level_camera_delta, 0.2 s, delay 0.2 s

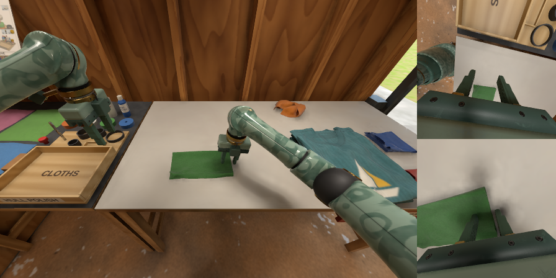R 82 473 381, -9 100 0, 100 9 -1, 38. L -310 292 335, 0 100 1, 0 -1 100, 49. Base. Head 0 43. Camera 1307, 0 68 73, 100 0 0

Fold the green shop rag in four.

R491505500500500502492 L499501502500500500500
